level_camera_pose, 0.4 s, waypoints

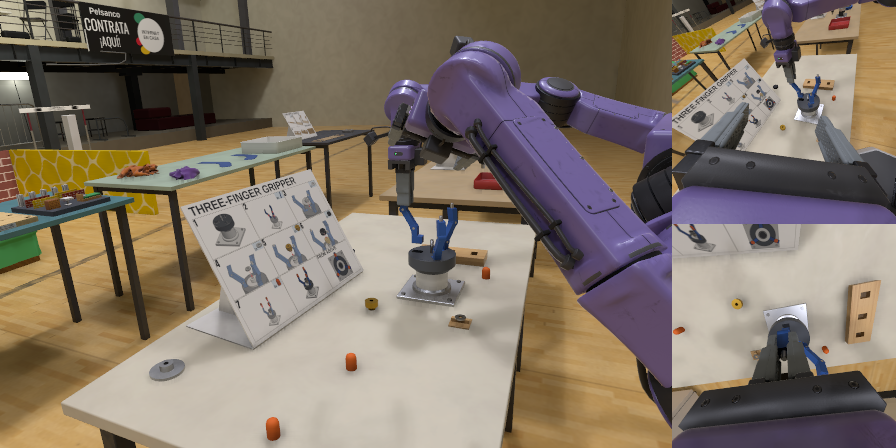R 143 243 997, -1 100 0, 43 0 90, 15. L 132 90 682, -5 40 91, 91 39 -12, 94. Base. Camera 1242, -2 28 96, 100 5 0
R536561499499600500543500590015 L533522420495540591591539488094 B500500500

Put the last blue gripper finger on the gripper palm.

R536566499499600500543500590000
